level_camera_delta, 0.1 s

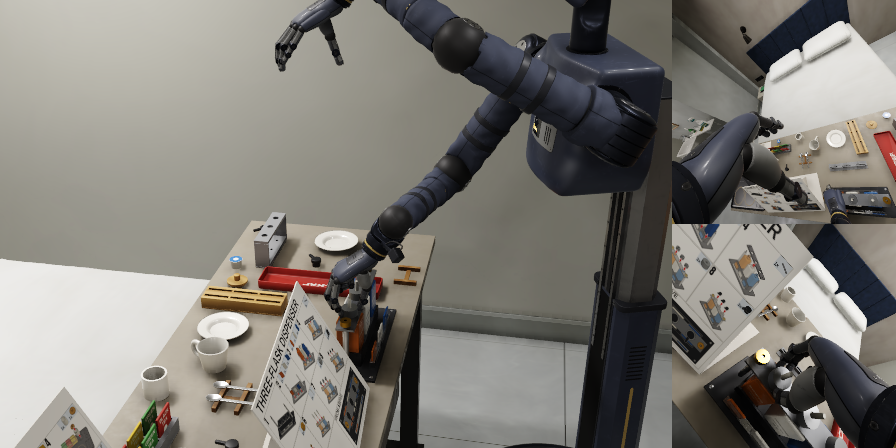R 11 1041 1668, 0 100 -1, -99 0 -14, 28, tips 11 26 124, 24 68 125, 6 69 124, -10 40 58, -21 41 52. L -62 506 1758, 0 100 0, 99 0 13, 96, tips 15 12 123, 21 -106 124, 4 -106 125, -13 -107 122, -28 -104 102. Base. Camera 1183, -1 45 89, 100 2 0

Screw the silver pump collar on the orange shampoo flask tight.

R499500501501526500484t509522494i498490498m499491497r500500499l500500499 L499501500500500500500 B500500500
